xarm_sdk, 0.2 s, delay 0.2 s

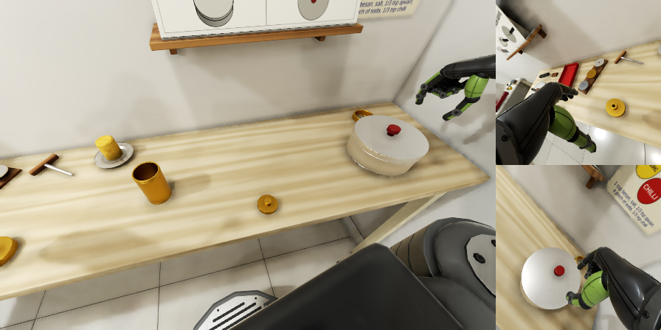R 271 -621 182, 5 0 -100, 100 4 5, 34, tips 15 13 124, 15 81 125, 6 44 74, -10 40 66, -21 39 60. L 383 424 196, 3 1 -100, -89 -46 -3, 96, tips 15 12 123, 21 -106 124, 4 -106 125, -13 -107 122, -28 -104 102. Base. Camera 89 -35 452, 59 -29 -75, -44 -90 0
right.set_servo_cartesian([270.6, -620.7, 182.1, 177.1, -0.1, 92.4])
right.set_gripper_position(301)
right.move_thumb(15.0, 13.1, 123.9)
right.move_index(14.7, 80.7, 125.1)
right.move_middle(6.4, 43.6, 74.1)
right.move_ring(-10.0, 40.3, 66.2)
right.move_little(-21.4, 38.8, 59.5)
left.set_servo_cartesian([382.8, 423.8, 196.2, -178.1, -0.3, -62.8])
left.set_gripper_position(850)
left.move_thumb(15.1, 12.0, 123.1)
left.move_index(21.1, -105.6, 124.2)
left.move_middle(4.0, -106.2, 125.3)
left.move_ring(-12.6, -106.9, 121.5)
left.move_little(-28.1, -104.4, 102.2)
base.move(0.0, 0.0, 0.0)

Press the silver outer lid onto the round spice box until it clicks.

right.set_servo_cartesian([226.8, -648.4, 195.8, 177.2, -0.1, 92.4])
right.set_gripper_position(304)
right.move_thumb(14.7, 13.1, 123.9)
right.move_index(14.7, 80.5, 125.1)
right.move_middle(6.4, 43.7, 73.8)
right.move_little(-21.2, 38.6, 59.6)
left.set_servo_cartesian([382.2, 423.6, 196.7, -178.1, -0.3, -62.7])
